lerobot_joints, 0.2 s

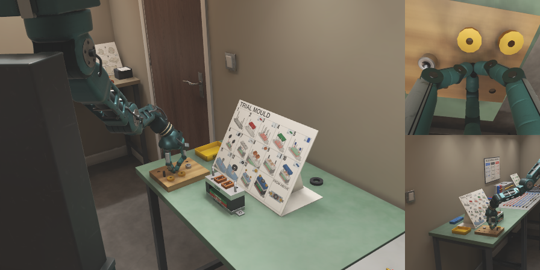R joints -6 40 39 -40 -68 -98, 602 -11 48, 0 0 -100, -44 90 0, 5, tips 0 -9 152, 10 6 153, -11 6 152. Torso joints 831. Base. Camera -632 -500 746, 88 26 -39, 25 -97 -7
{"j1.pos": -6.0, "j2.pos": 39.6, "j3.pos": 39.1, "j4.pos": -40.2, "j5.pos": -68.5, "j6.pos": -98.2, "grip.pos": 3, "thumb_x.pos": 0.0, "thumb_y.pos": -8.6, "thumb_z.pos": 152.5, "index_x.pos": 9.7, "index_y.pos": 5.6, "index_z.pos": 152.6, "middle_x.pos": -11.0, "middle_y.pos": 6.4, "middle_z.pos": 152.4, "t1.pos": 830.6, "forward.pos": 0.0, "left.pos": 0.0, "turn_left.pos": 0.0}

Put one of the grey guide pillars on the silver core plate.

{"j1.pos": -6.0, "j2.pos": 39.3, "j3.pos": 40.0, "j4.pos": -40.1, "j5.pos": -68.9, "j6.pos": -98.6, "grip.pos": 0, "thumb_x.pos": 0.0, "thumb_y.pos": 2.0, "thumb_z.pos": 146.9, "index_x.pos": -4.7, "index_y.pos": -2.0, "index_z.pos": 143.9, "middle_x.pos": 2.6, "middle_y.pos": -1.4, "middle_z.pos": 144.1, "t1.pos": 830.6, "forward.pos": 0.0, "left.pos": 0.0, "turn_left.pos": 0.0}
